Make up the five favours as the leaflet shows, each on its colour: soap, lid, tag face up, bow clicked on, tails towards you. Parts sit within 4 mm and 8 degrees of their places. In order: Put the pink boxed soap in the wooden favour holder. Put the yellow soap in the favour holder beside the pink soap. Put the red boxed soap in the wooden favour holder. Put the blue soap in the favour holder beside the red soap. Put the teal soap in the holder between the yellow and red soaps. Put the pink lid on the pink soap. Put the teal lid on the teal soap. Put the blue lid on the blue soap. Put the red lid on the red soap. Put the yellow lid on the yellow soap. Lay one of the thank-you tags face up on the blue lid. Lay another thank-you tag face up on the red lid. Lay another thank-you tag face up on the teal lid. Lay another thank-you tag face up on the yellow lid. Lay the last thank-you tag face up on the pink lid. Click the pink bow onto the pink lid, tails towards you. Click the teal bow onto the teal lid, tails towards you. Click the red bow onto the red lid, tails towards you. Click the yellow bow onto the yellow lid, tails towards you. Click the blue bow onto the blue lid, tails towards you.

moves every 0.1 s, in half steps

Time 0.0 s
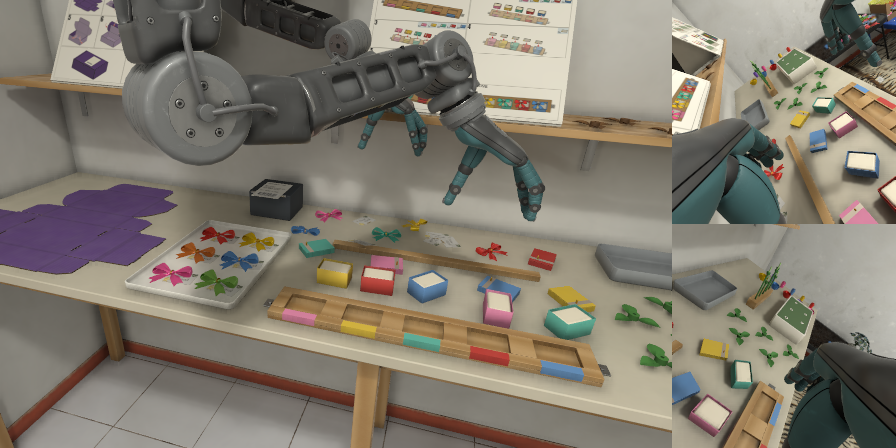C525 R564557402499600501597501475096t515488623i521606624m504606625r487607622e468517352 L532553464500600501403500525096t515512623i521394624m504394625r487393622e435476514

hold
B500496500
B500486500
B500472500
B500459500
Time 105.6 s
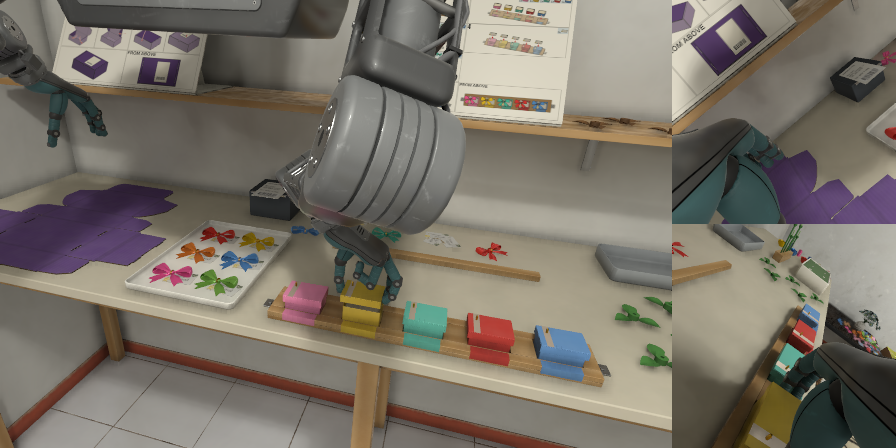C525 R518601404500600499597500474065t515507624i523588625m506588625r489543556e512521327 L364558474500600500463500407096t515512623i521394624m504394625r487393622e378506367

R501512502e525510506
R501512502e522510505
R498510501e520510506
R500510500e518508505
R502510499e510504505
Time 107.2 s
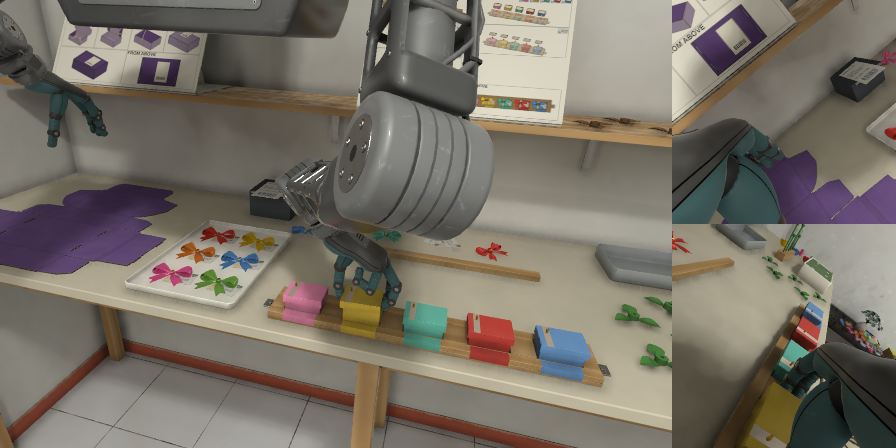C525 R518604404500600500597500475065t514507625i523587625m506587625r489543556e518523329 L364558474500600500464500407096t515512623i521394624m504394625r487393622e378506367

R500506500
R500506500
hold
R500506500
hold
hold
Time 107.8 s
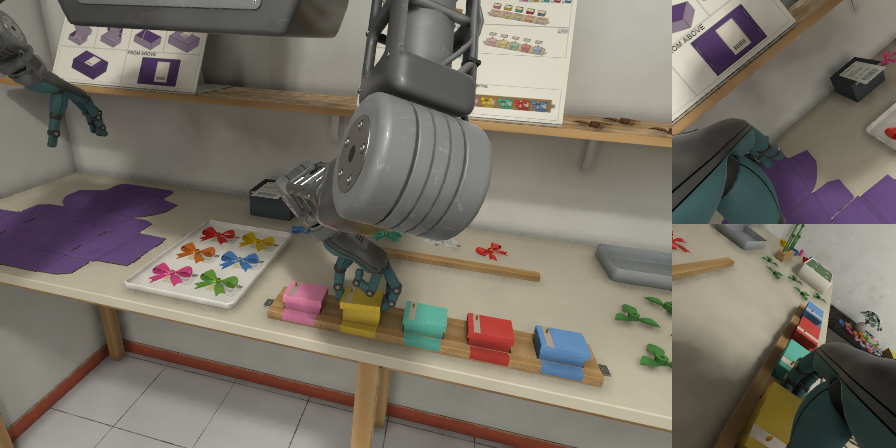C525 R519605404500600499597500475065t514507625i523587625m506587625r489543556e517523329 L364558474500600500463500407096t515512623i521394624m504394625r487393622e378506367

R499498498
R499492498
R500488500
R500486500t502519498m500491499
R500490500
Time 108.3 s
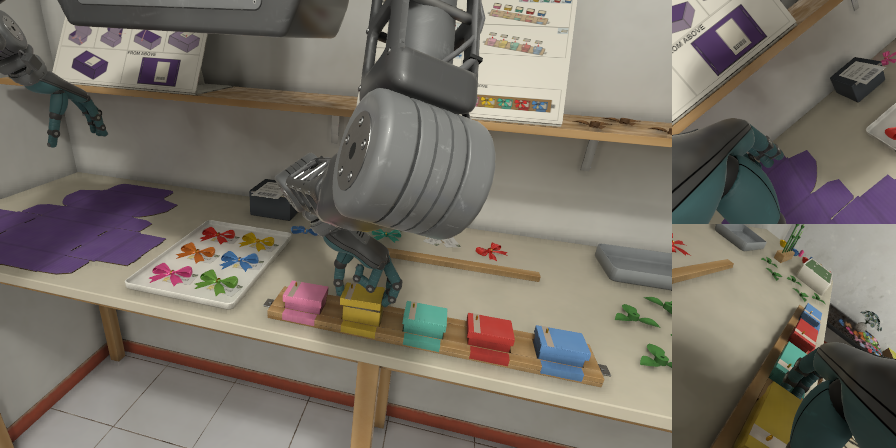C525 R518602404500600499597500475065t515507624i523587625m506587625r489543556e517523328 L364558474500600500464500407096t515512623i521394624m504394625r487393622e378506367

R500494500502500499500
hold
R500498500
hold
hold
R499506503
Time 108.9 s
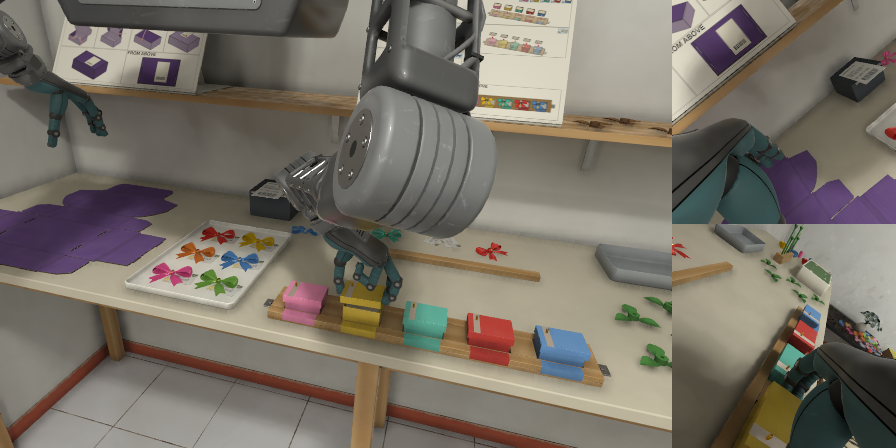C525 R518601404500600500597500475065t515507624i523587625m506587625r489543556e518522328 L364558474500600500463500407096t515512623i521394624m504394625r487393622e378506367

R500510504
R500512504
R501512502
R500512500
R500510500
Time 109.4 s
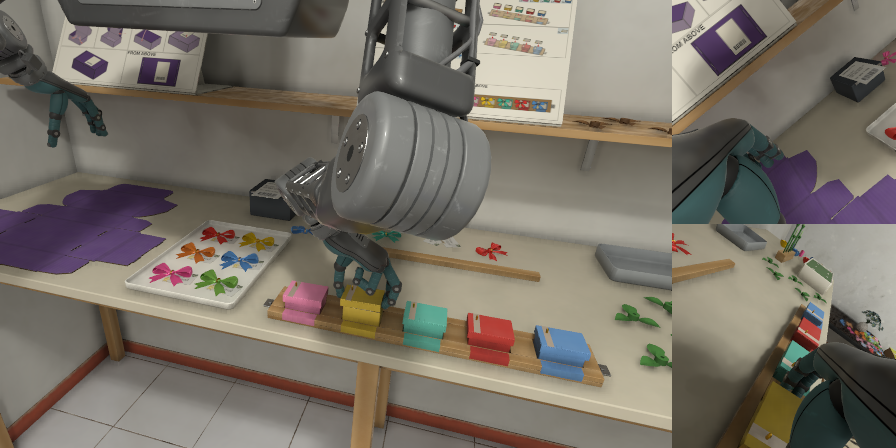C525 R519604404500600500597500475065t515507624i523587625m506587625r489543556e517523329 L364558474500600500463500407096t515512623i521394624m504394625r487393622e378506367

hold
R499508498
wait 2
R499500498
R499494498
R500490500
R500486500
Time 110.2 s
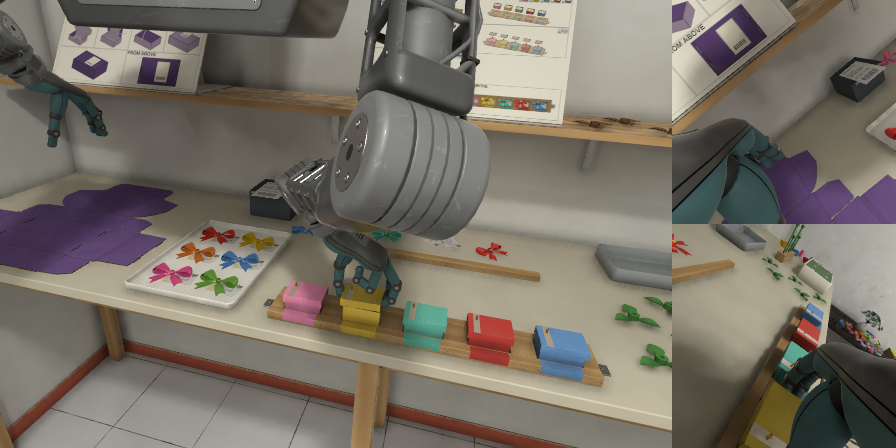C525 R518603404500600500597500475065t515507624i523587625m506587625r489543556e517523329 L364558474500600500464500407096t515512623i521394624m504394625r487393622e378506367

R500488500
hold
R500498500
hold
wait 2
R501502497500498500500
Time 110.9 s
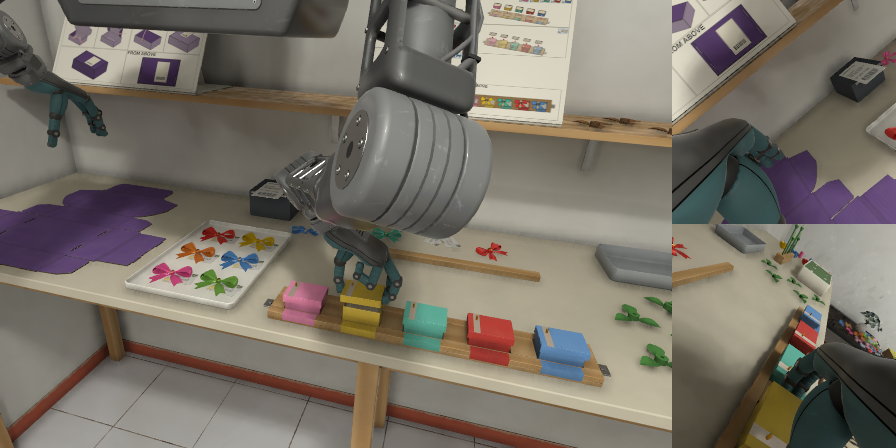C525 R519602404500600500597500475065t515507624i523587625m506587625r489543556e517522328 L364558474500600500463500407096t515512623i521394624m504394625r487393622e378506367

R498506494
R498510494
R499510498t500518499i500492500
R500510500e507506503
R500510500
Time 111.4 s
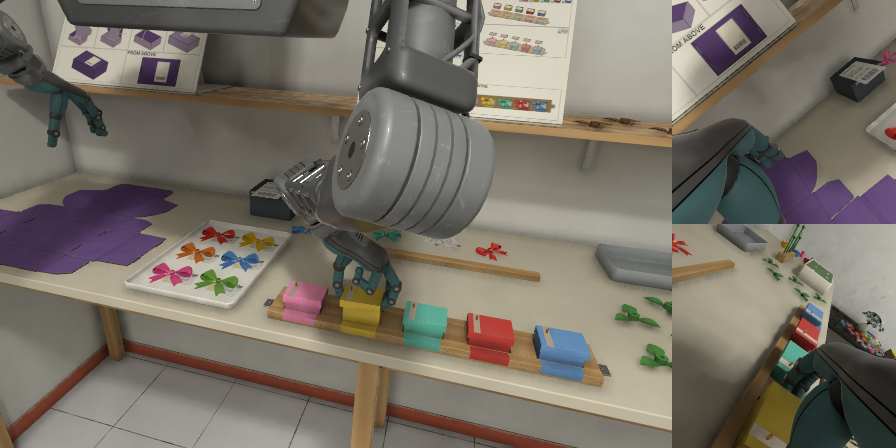C525 R518604403500600500597500476065t515507624i524587625m506587625r489543556e518523328 L364558474500600500464500407096t515512623i521394624m504394625r487393622e378506367

R502510499
R499508498499500503500
R499508498
hold
hold
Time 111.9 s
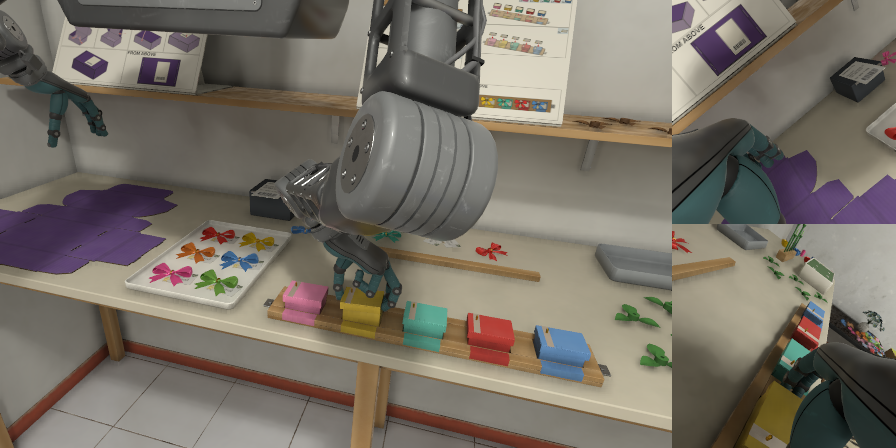C525 R518605403500600500597500476065t515507624i524587625m506587625r489543556e518523329 L364558474500600500463500407096t515512623i521394624m504394625r487393622e378506367

hold
R499498498
R499492498
R499488498
R500486500500500500500
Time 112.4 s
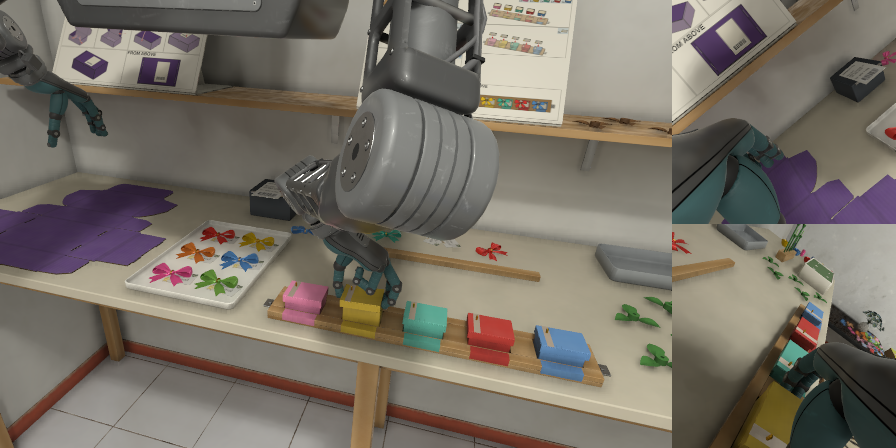C525 R518603403499600500597501476065t515507624i524587625m506587625r489543556e518523328 L364558474500600500464500407096t515512623i521394624m504394625r487393622e378506367

R500490500
R500494500
hold
hold
hold
R502504503500502500500
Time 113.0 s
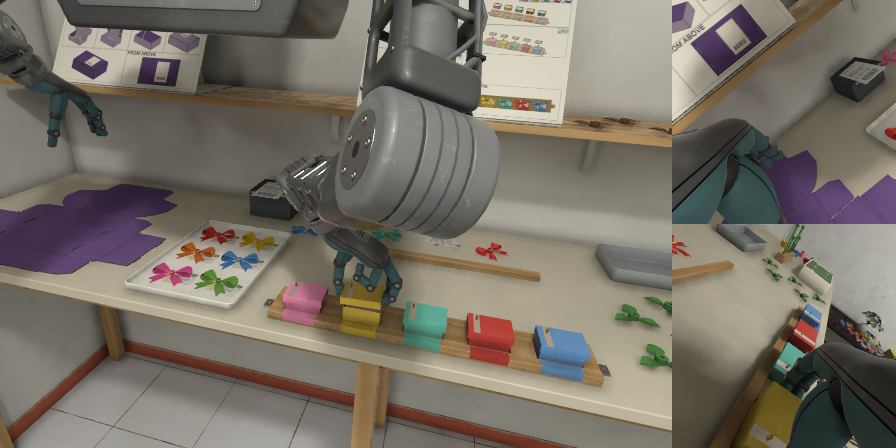C525 R518602403500600500597500476065t515507624i524587625m506587625r489543556e518522327 L364558474500600500463500407096t515512623i521394624m504394625r487393622e378506367

R503508505500504500500
R502510503
R501512502
R500512500
R500510500
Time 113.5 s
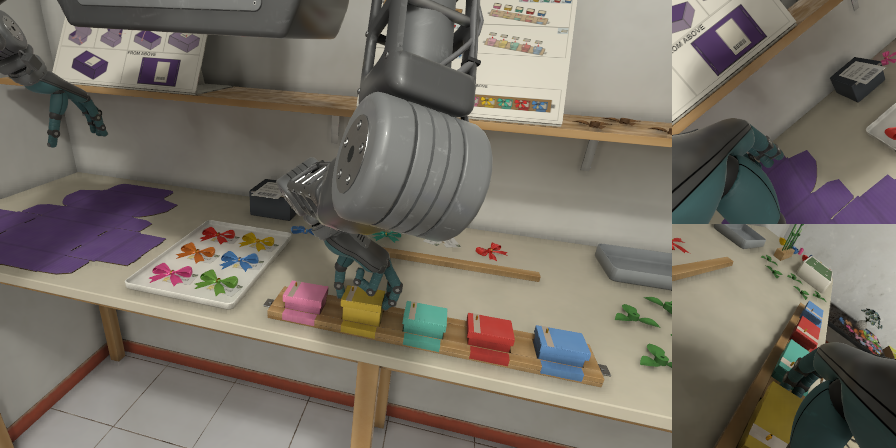C525 R519604404500600500597500474065t514507624i524587625m506587625r489543556e517523329 L364558474500600500463500407096t515512623i521394624m504394625r487393622e378506367

R499508498
hold
Rt502519499m500491500
hold
R499506498
R499500498
R499494498
R500490500
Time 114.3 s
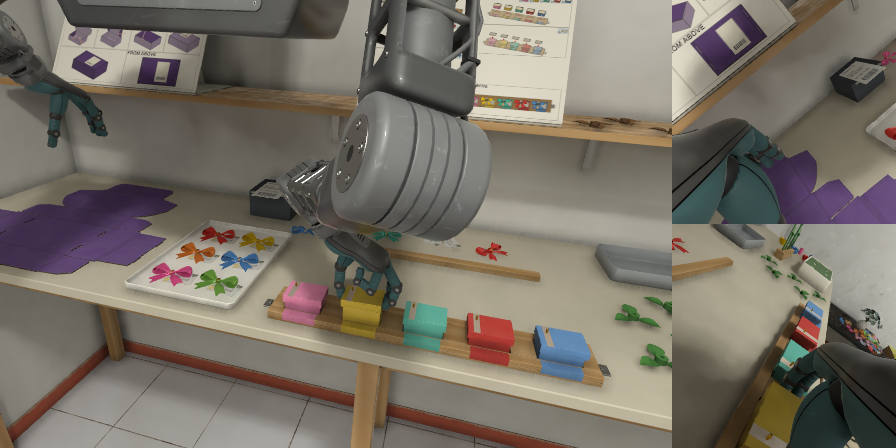C525 R519604404499600500597501474065t515507624i524587625m507588626r489543556e517523329 L364558474500600500464500407096t515512623i521394624m504394625r487393622e378506367

R500486500
R500488500
R500494500
R500498500
hold
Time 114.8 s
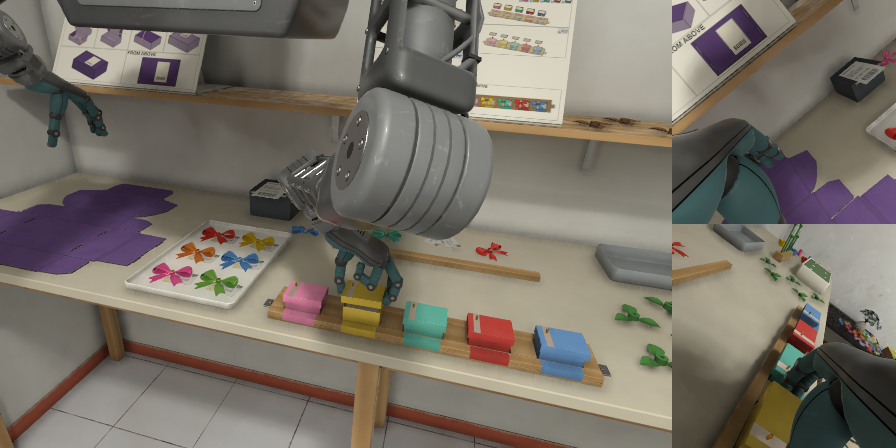C525 R519601404500600500597500474065t515507624i524588625m507588626r489543556e517523328 L364558474500600500463500407096t515512623i521394624m504394625r487393622e378506367

hold
R497504499
R493508500
R494512502
R498514501
R502512499
